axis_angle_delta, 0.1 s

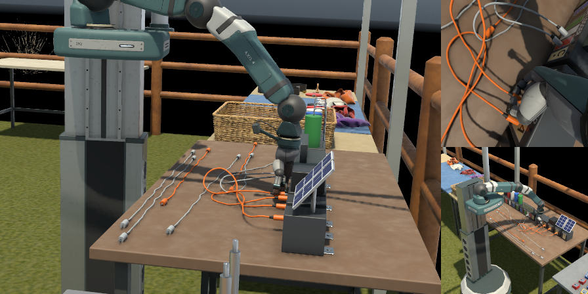R 314 530 25, 58 -17 -80, -77 20 -60, 0, tips 17 36 105, 19 56 108, 6 44 63. Base. Camera 1935 373 498, -98 0 -21, -1 100 4

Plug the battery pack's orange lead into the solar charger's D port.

position: 0.2 0.7 -0.1; rotation: 0.69 -0.34 0.64 2.9; thumb: 0.4 2.1 -1.4; index: 0.4 -2.1 -1.5; middle: 0.0 0.0 0.0
base: 0.0 0.0 0.0
